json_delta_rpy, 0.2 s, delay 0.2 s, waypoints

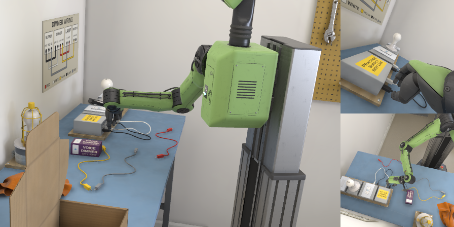R 368 -576 67, 3 -26 -96, -34 -91 23, 21, tips 14 29 124, 23 65 126, 6 64 125, -10 42 61. Base. Camera 522 1234 701, -21 -93 -30, -98 20 9

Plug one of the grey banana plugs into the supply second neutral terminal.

{"arm": {"position": {"x": -67.0, "y": 60.3, "z": 21.4}, "rotation": {"roll": -4.5, "pitch": -2.1, "yaw": 3.8}, "grip": 0.23, "thumb": {"thumb_x": 0.1, "thumb_y": -0.7, "thumb_z": 0.0}, "index": {"index_x": 0.0, "index_y": 0.6, "index_z": 0.0}, "middle": {"middle_x": 0.1, "middle_y": 0.5, "middle_z": -0.1}, "ring": {"ring_x": 0.0, "ring_y": -1.3, "ring_z": 4.8}}}
